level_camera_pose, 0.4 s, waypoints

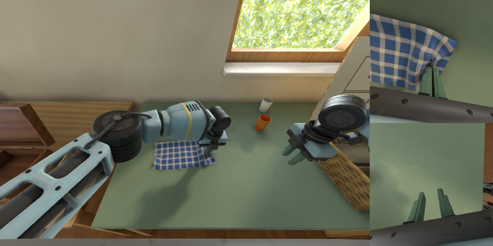R 375 399 227, 0 100 -1, 0 -1 -100, 26. L 111 506 323, -2 100 1, 100 2 7, 2. Base. Head 0 45. Camera 530, 0 70 71, 100 0 0
R594600307500600499500499400026 L528626331498600501600502507002 B500500500 E500500

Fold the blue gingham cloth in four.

L529629331499600501600501507000 E501500
